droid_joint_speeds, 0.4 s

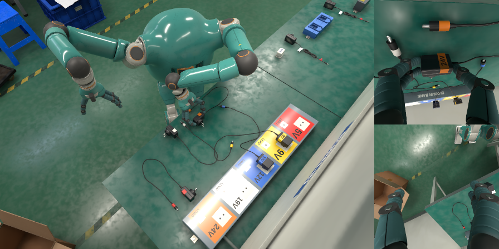R joints 84 133 -33 117 -52 98 113, 336 -419 1001, 0 0 -100, 0 100 0, 126, tips 0 -75 146, 12 74 147, -12 74 147. L joints 142 24 -92 110 -86 97 -130, 399 -20 831, 33 36 -87, -49 86 16, 59, tips 0 39 145, 12 -38 147, -12 -37 147. Torso joints 320. Base. Camera 995 -216 1841, -49 12 -86, 28 96 -3

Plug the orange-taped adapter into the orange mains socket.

[0.00, 0.00, 0.00, 0.00, 0.00, 0.00, 0.00, 0.00, 0.000, 0.000, 0.000, 0.000, 0.000, 0.000, 0.000, 0.000, 0.000, 0.01, 0.00, 0.01, 0.00, 0.01, 0.01, 0.00, 0.67, 0.000, -0.030, -0.007, 0.000, 0.024, -0.005, 0.000, 0.024, -0.006, 0.000, 0.000, 0.000, 0.000]
